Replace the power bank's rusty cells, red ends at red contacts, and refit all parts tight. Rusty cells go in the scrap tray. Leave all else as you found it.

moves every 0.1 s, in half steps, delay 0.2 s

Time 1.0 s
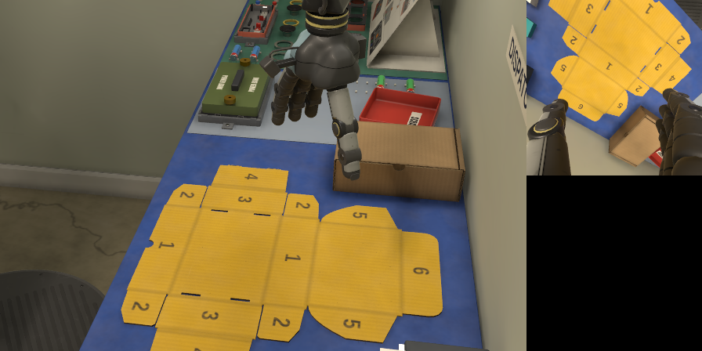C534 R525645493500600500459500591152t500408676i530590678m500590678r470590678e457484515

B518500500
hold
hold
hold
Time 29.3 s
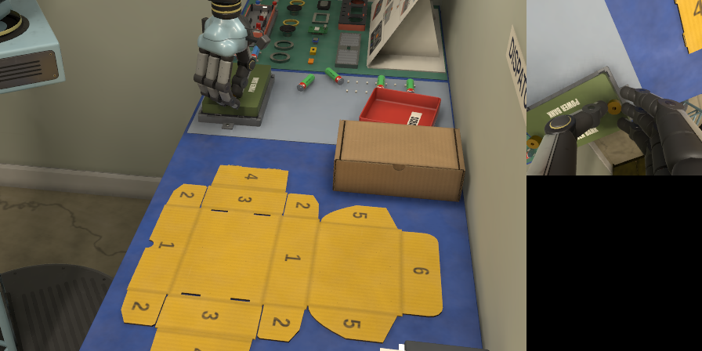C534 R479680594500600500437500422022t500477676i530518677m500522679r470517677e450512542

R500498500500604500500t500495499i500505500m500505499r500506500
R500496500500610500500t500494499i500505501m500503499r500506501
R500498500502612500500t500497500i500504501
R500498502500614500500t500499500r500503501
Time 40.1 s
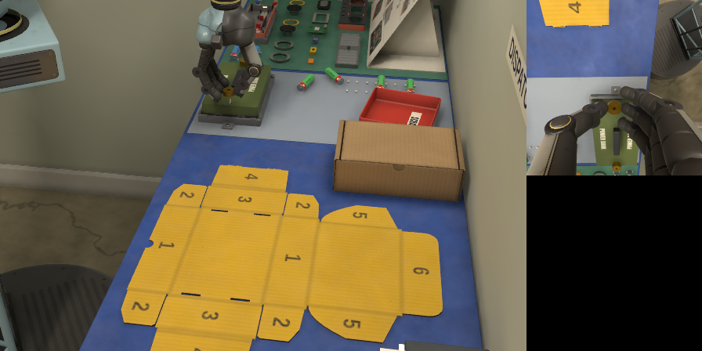C534 R479673586500600500409500540021t500477676i530518678m500521679r470518678e438501553

R501498474500614500500t500501500m500497499r500501500
R499498474500612500500
R501500478498612500500
R499500476498612500500
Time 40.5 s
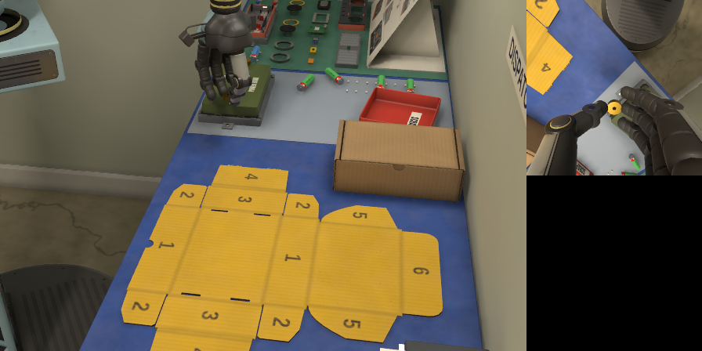C534 R479673581500600500464500593021t500477676i530519678m500521679r470518678e435499559

R501500476500612500500
R499500476500612500500
R499500476500612500500
R501500476500612500500
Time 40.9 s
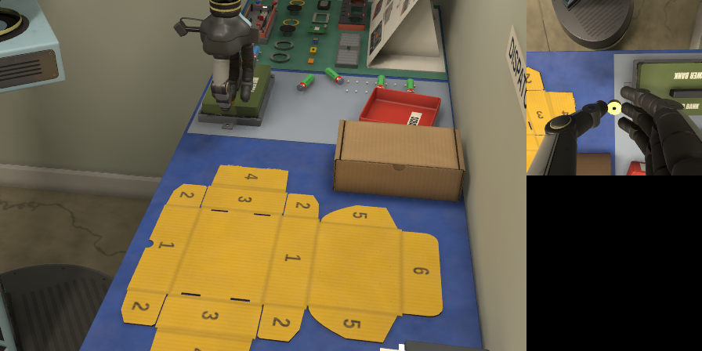C534 R479673576500600500541500591021t500477676i530519678m500521679r470519678e434498566

R501498476500612500500
R501500476500612500500
R499502476500612500500
R499506476498612500500
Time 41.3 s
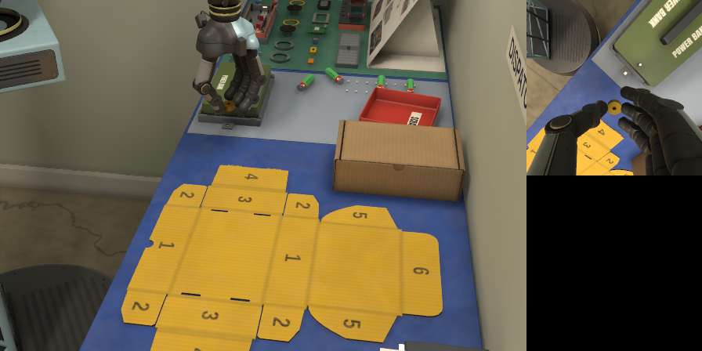C534 R479673571500600500593500536021t500477676i530519678m500521679r470519678e433497571

R501510476498612500500e508510540
R501518476500612500500e516516537
R501526478500606500500e525522529
R499544482500578500500e543530514
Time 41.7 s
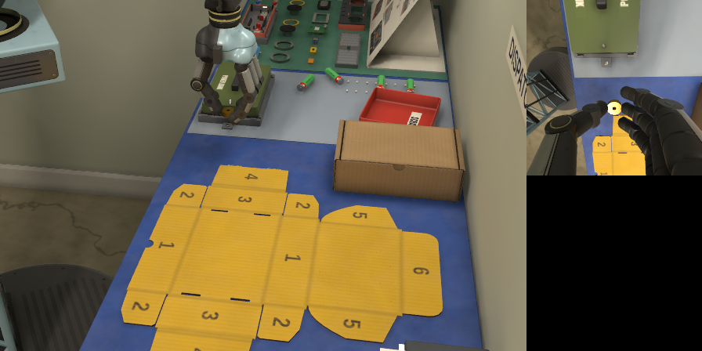C534 R479675567500600500591500459021t500477676i530519678m500521679r470519678e435499578

R500558490500548500500
R498564494500522500500
R500558498
R500542500
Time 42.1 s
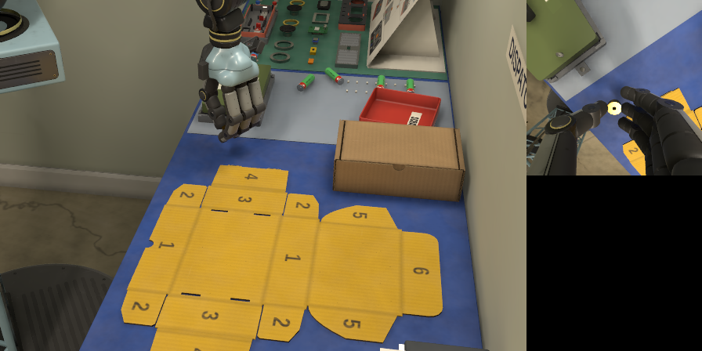C534 R479686564499600500568501427021t500477676i530519678m500521679r470519678e445506579

R500528500
R500512500
hold
hold
